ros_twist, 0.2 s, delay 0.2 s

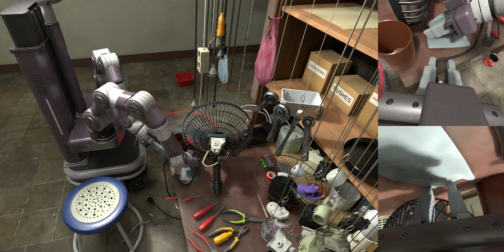R 473 -318 20, 42 57 -71, -77 64 5, 27. L 336 -272 81, 71 -44 -55, -54 -84 -1, 20. Camera 280 -1108 915, 16 75 -64, 98 -20 0

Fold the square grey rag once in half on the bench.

right_twist: {linear: {x: -0.006, y: 0.005, z: -0.002}, angular: {x: -0.01, y: -0.01, z: 0.00}}
right_gripper: {position: 0.014}
left_twist: {linear: {x: 0.000, y: 0.000, z: 0.000}, angular: {x: 0.00, y: 0.00, z: 0.00}}
left_gripper: {position: 0.020}
